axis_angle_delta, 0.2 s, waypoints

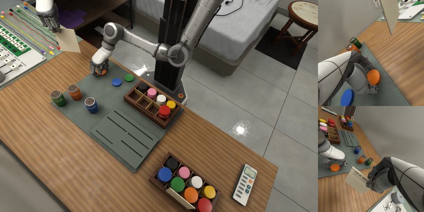R 523 -307 222, 1 0 -100, 77 64 1, 0, tips 18 46 133, 25 60 134, 7 58 132, -11 43 71. L 474 -125 26, 0 0 -100, -100 9 0, 48, tips 13 -18 134, 26 -82 136, 7 -82 135, -11 -43 71. Base. Camera 858 465 770, -47 -24 -85, -59 80 10

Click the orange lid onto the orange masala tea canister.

right position: 0.0 0.0 0.0; thumb: 0.4 2.0 -0.9; index: -0.2 -1.0 -0.4; middle: -0.1 -0.9 -0.5; ring: 0.0 0.0 0.0
left position: 0.0 0.0 0.0; rotation: -0.42 0.90 0.13 0.1; gripper: 4.2; thumb: 0.0 0.1 0.0; index: 0.0 0.6 0.0; middle: 0.0 0.5 0.0; ring: 0.0 0.0 0.0
base: 0.0 0.0 0.0
